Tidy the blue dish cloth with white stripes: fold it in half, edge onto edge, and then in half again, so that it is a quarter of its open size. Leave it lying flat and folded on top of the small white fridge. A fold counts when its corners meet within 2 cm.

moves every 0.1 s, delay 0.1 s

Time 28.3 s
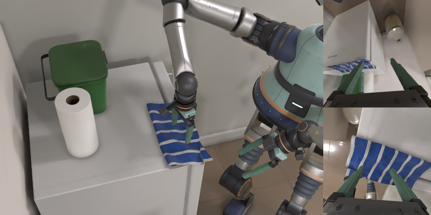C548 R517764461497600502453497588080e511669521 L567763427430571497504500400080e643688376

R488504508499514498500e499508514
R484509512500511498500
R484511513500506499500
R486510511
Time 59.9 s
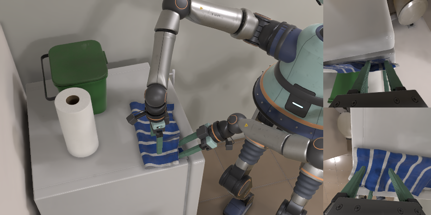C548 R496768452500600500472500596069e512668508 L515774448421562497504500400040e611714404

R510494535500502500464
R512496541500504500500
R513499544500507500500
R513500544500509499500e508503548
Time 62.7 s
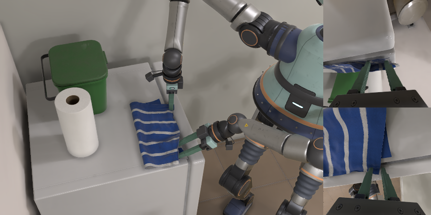C548 R509777504499600500499500600024e522668554 L515774448421562497504500400040e611714404

R500502499501500499490
R501502499
R500503499500500500494
R500503498500500500500
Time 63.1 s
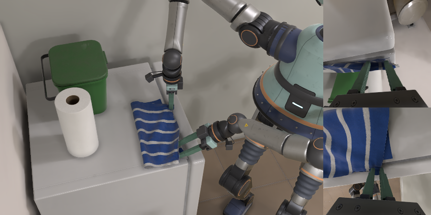C548 R509777503500600500499500600008e522668554 L515774448421562497504500400040e611714404

R500503499
R500502498
R500503497
hold
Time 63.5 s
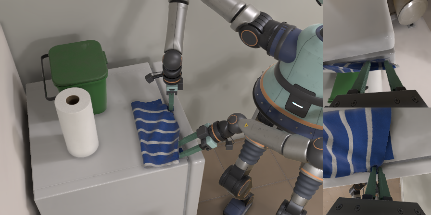C548 R509777502500600500499500600005e522669554 L515774448421562497504500400040e611714404

R500503498
hold
hold
hold
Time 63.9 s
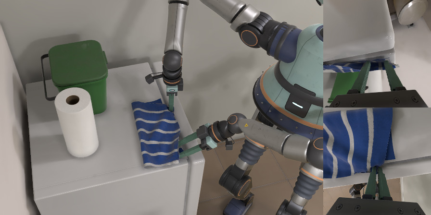C548 R509777502500600500499500600005e521670554 L515774448421562497504500400040e611714404

R500500500
R500497500
R500496500
R500497500
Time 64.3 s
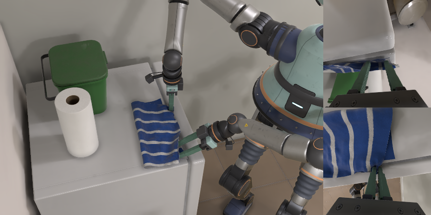C548 R509776502500600500499500600005e522669554 L515774448421562497504500400040e611714404

R499494501
R498490501500499500500
R495488503500496500500
R491489505500493500500
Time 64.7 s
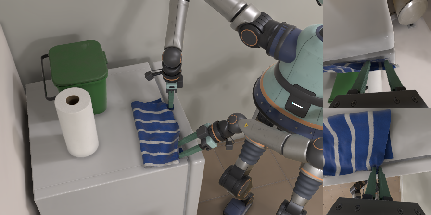C548 R508773502500600500497500600005e523667554 L515774448421562497504500400040e611714404

R486491506500491500500
R485494507500490500500
R486500508500490500500
R486506508501491500500
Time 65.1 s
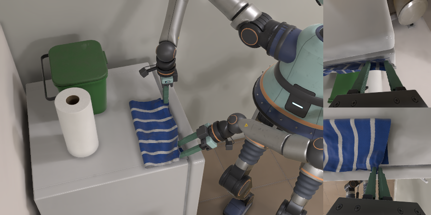C548 R503769505500600500484500599005e525664555 L515774448421562497504500400040e611714404

R487509506501492500495
R489508505500493500500
R494504503500496500500
R498501501
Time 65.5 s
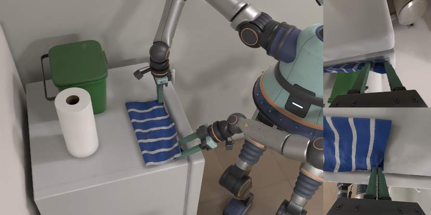C548 R498772508500600500472500596002e524667556 L515774448421562497504500400040e611714404

hold
hold
hold
hold
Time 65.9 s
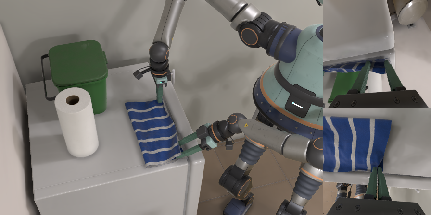C548 R498772508500600500472500596002e524668556 L515774448421562497504500400040e611714404

L500499500
L501497500
L506495500499500500500
L512495500
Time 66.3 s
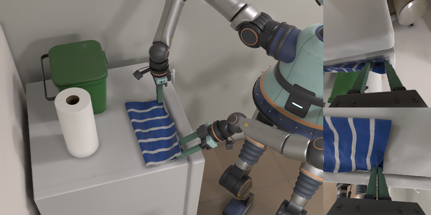C548 R498772508500600501472500596002e524668556 L515774448422562497504500400040e611713404

L516497501500500500500e505495491
L519498501
L521498501
L522497501
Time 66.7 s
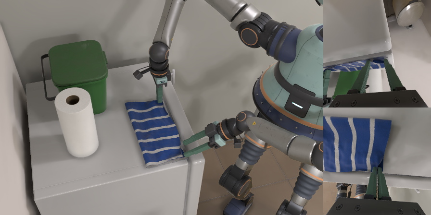C548 R498772508500600500472500596002e524668556 L523772449422562496504500400040e613712400

L525494500
L528492499
L524492499
L517493500e506494492
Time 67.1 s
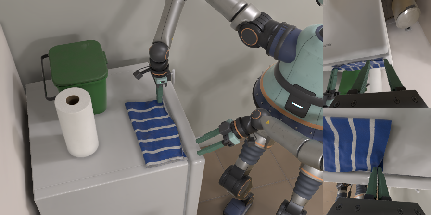C548 R498772508500600500472500596002e524668556 L534770449422562497504500400040e618711394

L509496500
hold
hold
hold
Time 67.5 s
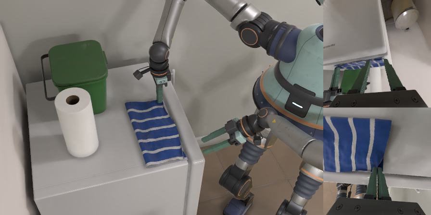C548 R498772508500600500472500596002e524668556 L538768448422562496504499400040e620710392

L500501501
R500500500499499500500
R500501500494499498500
R500501501489500497500
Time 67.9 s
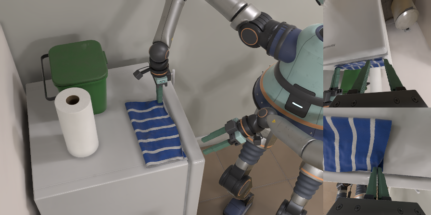C548 R498772508501600499471501596002e524668556 L538768448422562496504500400040e620710392

R500500501486500496500
R500500501485500495500
R500501501484500495500
R500501501484500495500
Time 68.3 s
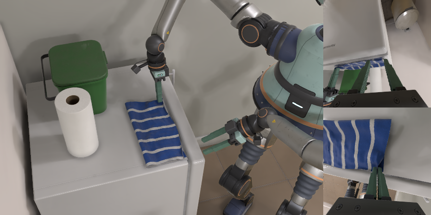C548 R498773508507597477473524593002e528668562 L538768448422562496504500400040e620710392

R500500501484500495500
R500500501483500495500
R500500501485500496500
R500499501488500496510
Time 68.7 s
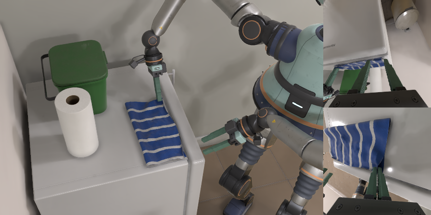C548 R498773509514588454475548584002e532673568 L538768449422562496504500400040e620710392

R500498501493500498500
R501497500497500499519
R501496501
R499495502
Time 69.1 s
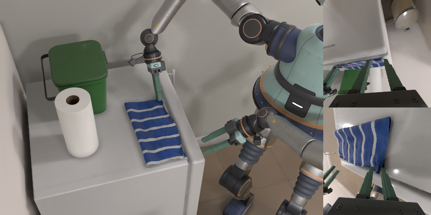C548 R498772509516583446477556579025e533676570 L538768448422562496504500400040e620710392

R499491503
R499487503
R499485503
R499486503
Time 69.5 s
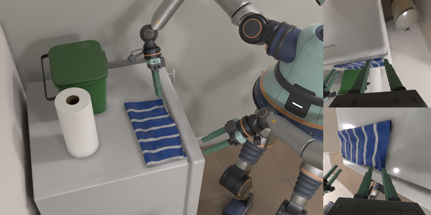C548 R497767510516583446477556579026e535673571 L538768448422562496504499400040e620710392

R499492502
hold
hold
R500500492503500501509
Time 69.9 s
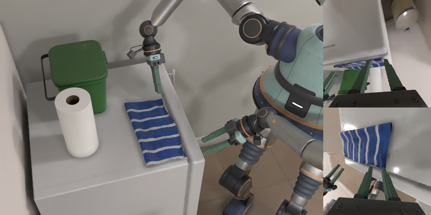C548 R497764511516583446477556579026e537672571 L538768449422562496504500400040e620710392

R501498482506500502500
R503497470509500503500
R503496461512500504500e483498483
R504496452515499504500e476516484
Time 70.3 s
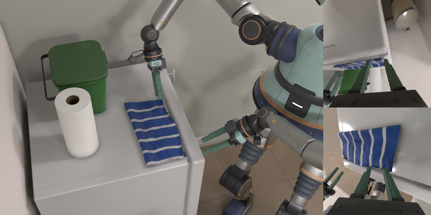C548 R498763502513589455475546585035e534670568 L538768449422562496504499400040e619710392

R504496448516499504500e469544485
R502497453513500505500e470565485
R500499458509502505500e474580480
R501501459507502505500e479581466
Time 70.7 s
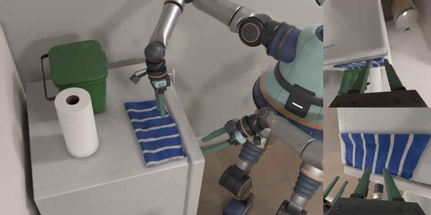C548 R500762481509597476472526592035e522686561 L538768449422562496504499400040e619710392

R503502455508501504500e481572449
R505503451509500504500
R507504448509500503500
R509505445509500503500
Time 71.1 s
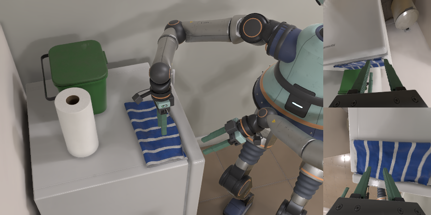C548 R502764461504599488472513595035e514717541 L538768448422562496504499400040e619710392

R508507451508500503500e495508436
R507510459506500503500e498499450
R504512473503500502500e502503468
R503514484
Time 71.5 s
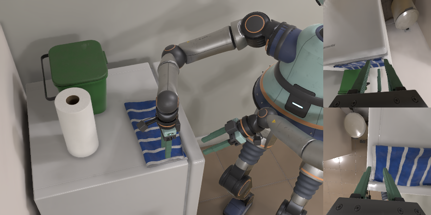C548 R505767442500600500472500596035e512723513 L538768448422562496504499400040e619710392

R502510493
R501504497
hold
hold
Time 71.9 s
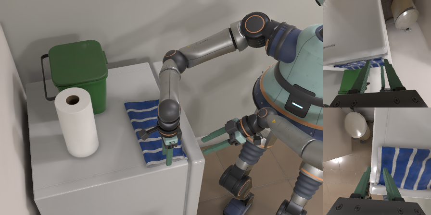C548 R505770439500600500472500596035e513725508 L538768448422562496504499400040e619710392

R500501501
R500504505
R499509509
R499511507
